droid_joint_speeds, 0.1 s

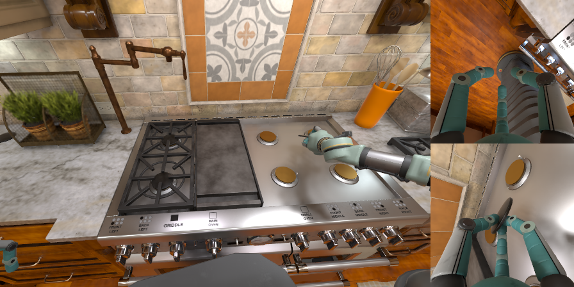R joints 58 76 -80 100 27 -55 -76, 578 -566 91, 78 -37 -50, -46 22 -86, 1, tips 0 -14 145, 4 3 147, -6 3 146. L joints 112 86 -111 137 -124 109 -15, 297 385 139, 1 0 -100, 86 -50 0, 36, tips 0 26 147, 22 -13 146, -22 -13 146. Torso joints 457. Base. Head -14 41. Camera 106 -21 586, 73 -19 -66, -25 -97 0

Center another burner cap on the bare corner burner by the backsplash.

[0.06, -0.16, -0.04, -0.99, 0.01, 0.81, -0.49, 0.87, 0.000, 0.000, 0.000, 0.000, 0.000, 0.000, 0.000, 0.000, 0.000, 0.00, 0.00, 0.00, 0.00, 0.00, 0.00, 0.00, 0.75, 0.000, 0.000, 0.000, 0.000, 0.000, 0.000, 0.000, 0.000, 0.000, 0.000, 0.000, 0.000, 0.00, 0.00, 0.00]
